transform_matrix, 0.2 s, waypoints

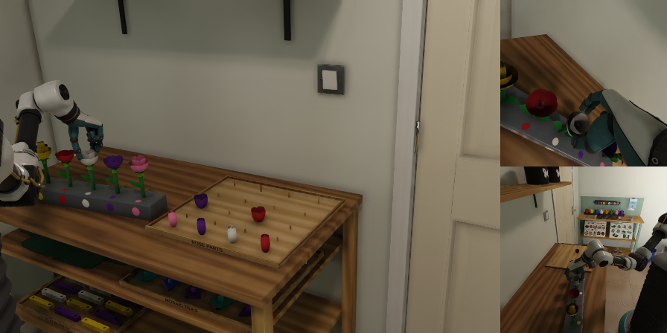R 654 -209 175, 0 -1 -100, 87 -49 0, 51, tips 15 14 125, 24 79 126, 6 80 125, -10 41 62, -22 40 57. Base. Camera -880 -610 693, 93 -5 -37, -7 -100 -5
matrix: 0.486 0.874 0.002 0.654 0.874 -0.486 -0.006 -0.209 -0.004 0.004 -1.000 0.175; gripper: 0.051; thumb: 0.015 0.014 0.125; index: 0.024 0.079 0.126; middle: 0.006 0.080 0.125; ring: -0.010 0.041 0.062; little: -0.022 0.040 0.057
base: 0.000 0.000 0.000

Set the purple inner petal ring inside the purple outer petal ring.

matrix: 0.488 0.873 0.004 0.654 0.873 -0.488 -0.007 -0.209 -0.004 0.006 -1.000 0.175; gripper: 0.050; index: 0.024 0.080 0.125; middle: 0.006 0.079 0.125; ring: -0.010 0.040 0.065; little: -0.021 0.039 0.059
